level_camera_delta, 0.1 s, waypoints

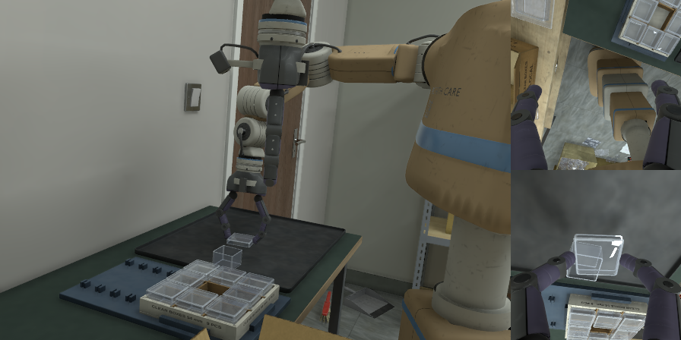R -5 354 1053, -4 99 -13, 96 0 -27, 51, tips 0 -32 146, 0 36 146. L 29 107 613, 0 100 0, 5 0 100, 126, tips 0 75 146, 0 -74 147. Base. Camera 422, 1 19 98, 100 -8 0

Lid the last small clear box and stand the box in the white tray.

R478502475500516500485t500504499i500494499 L500500500500500500500 B500500499
